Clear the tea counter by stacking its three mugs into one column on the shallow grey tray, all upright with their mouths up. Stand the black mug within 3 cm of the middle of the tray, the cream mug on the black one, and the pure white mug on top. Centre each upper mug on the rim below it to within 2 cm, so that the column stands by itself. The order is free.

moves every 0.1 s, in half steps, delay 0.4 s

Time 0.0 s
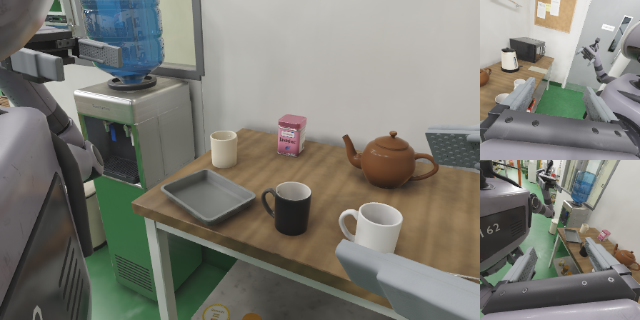C526 R522529297444528578567459562094e527569215 L449521369591513460460498408094e411581413

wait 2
L502498501
L504496501499502502500
L509494502
L512494501499504502500e508494503
L516492502498504503500e511492506
L520490503498506503500e511490506
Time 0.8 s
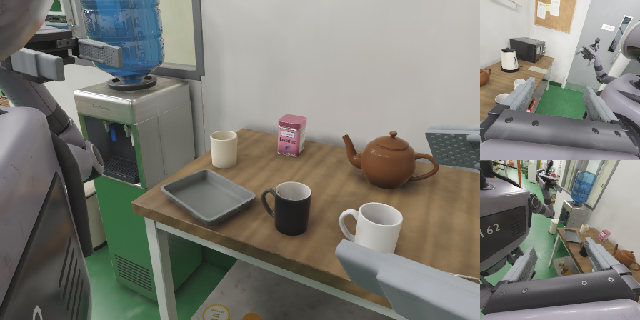C526 R522529297444528578567459562094e527569215 L449521369591513460460498408094e411581413

L523488503498506503500e509488507
L528488504496506505500e509486507
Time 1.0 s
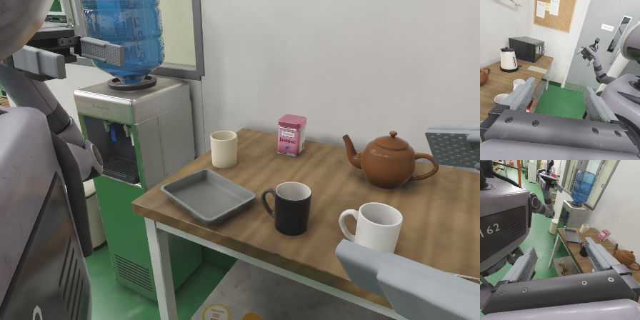C526 R522529297444528578567459562094e527569215 L450520369590514459459497409094e410580414

L533488503495506506500e509484507
L538488504497506508500e511484509
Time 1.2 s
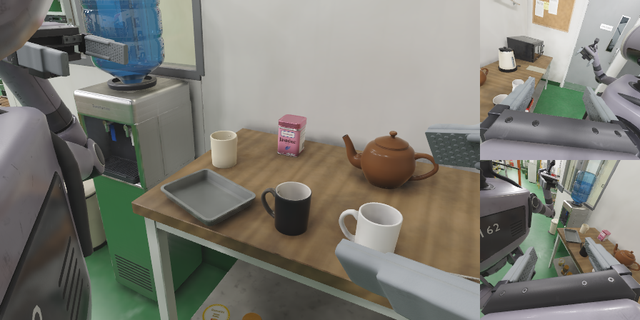C526 R522529297444528578567459562094e527569215 L451520369589514457458496410094e412579414

L543488506497504508500e513482510
L549490505497504508500e511480509
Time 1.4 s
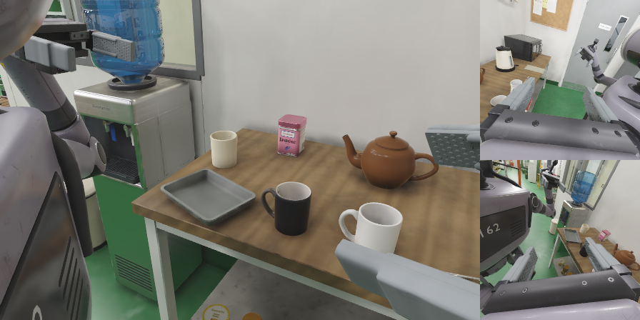C526 R521529297444528578567459562094e527569215 L454519369588515455455495411094e413578415

L553494503495504509500e511482509
L558498504497502510500e511480509
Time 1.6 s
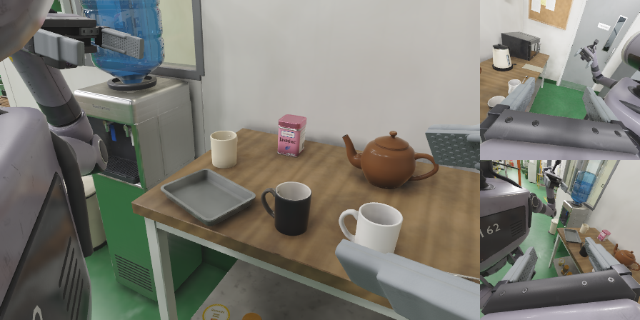C526 R522529297444528578567459562094e527569215 L457517369587517453453493412094e414577416

L562502505499500512500e511478509
L565506508497500513500e511478509
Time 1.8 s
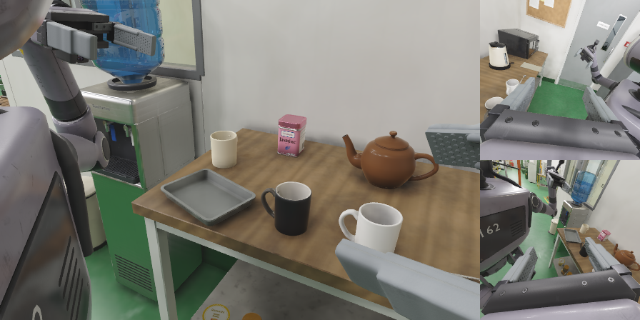C526 R521529297444528578567459562094e527569215 L462516370585519451452490413094e415575417

L569514508499498514500e511480509
L574520509501496516500e511476509
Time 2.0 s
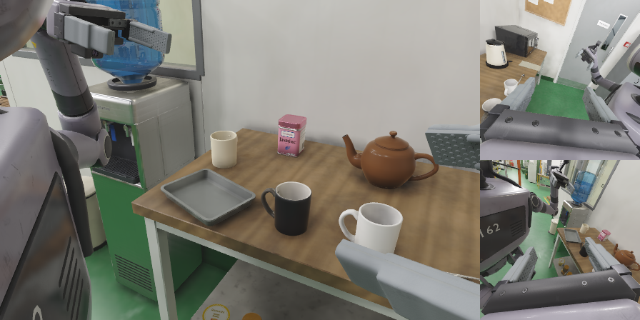C526 R522529297444528578567459562094e527569215 L467515370583521449451487414094e416573418

L573526511501494516500e507480508
L573536514501494516500e504480505
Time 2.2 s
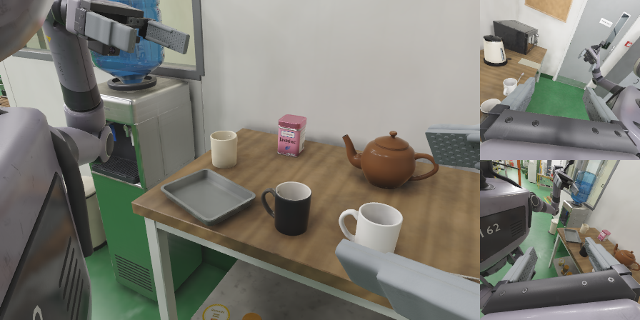C526 R522528297444528578567459562094e527569215 L474515371582524449451485414094e417570419

L573544517503492515500e505478504
L571550520505490516500e505476504
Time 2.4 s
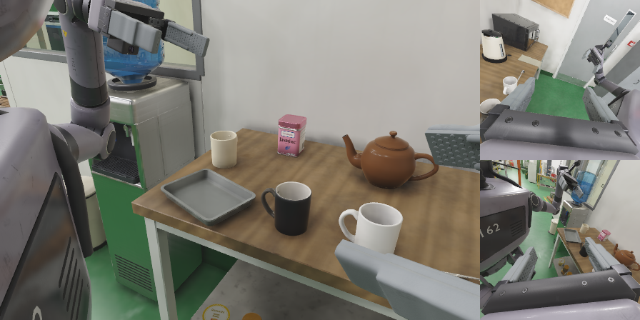C526 R522529297444528578567459562094e527569215 L481517371581529449452482414094e418568420

L568556523506490518500e504478505
L565564528508488516500e502480504
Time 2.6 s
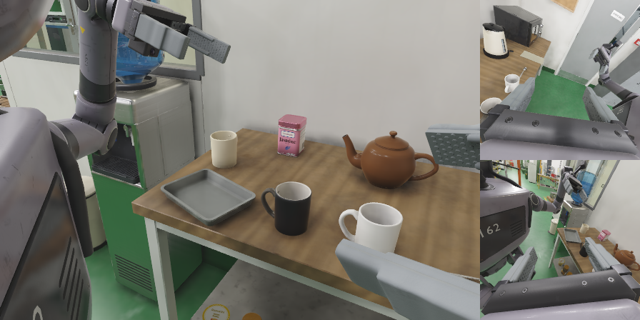C526 R522529297444528578567459562094e527569215 L489519372580534450454479413094e419565421

L559570531509488517500e496482505
L551574535509488517500e495482504
